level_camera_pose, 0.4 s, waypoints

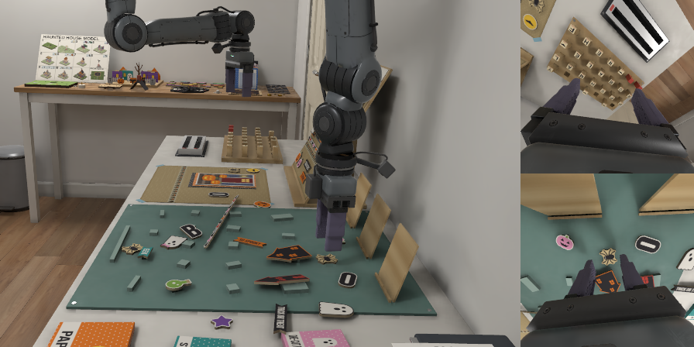R 137 366 847, -1 100 0, 18 0 -98, 46. L -60 222 1647, 0 100 0, -53 0 85, 94. Base. Camera 1214, 1 29 96, 100 -4 0
R534592462499600500518500402046 L485555662500600500447500585094 B500500500

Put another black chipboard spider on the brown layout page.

R534599461500600500518500402046
